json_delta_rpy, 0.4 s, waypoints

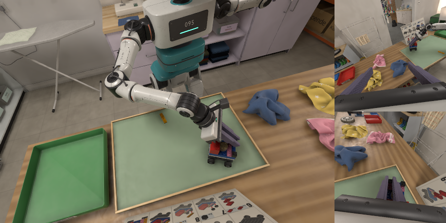R 664 -84 111, 43 56 -71, 79 -61 0, 14. L 334 368 409, 76 -34 -55, -48 -87 -13, 128. Base. Camera 815 -379 674, -57 18 -80, 41 91 -9

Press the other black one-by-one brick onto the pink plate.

{"right": {"position": {"x": 0.1, "y": 0.1, "z": -7.6}, "rotation": {"roll": -0.4, "pitch": 0.2, "yaw": 0.0}, "grip": 0.00}, "left": {"position": {"x": 0.1, "y": 0.0, "z": 0.0}}, "base": {"forward": -0.2, "left": 0.0, "turn_left": 0.0}}
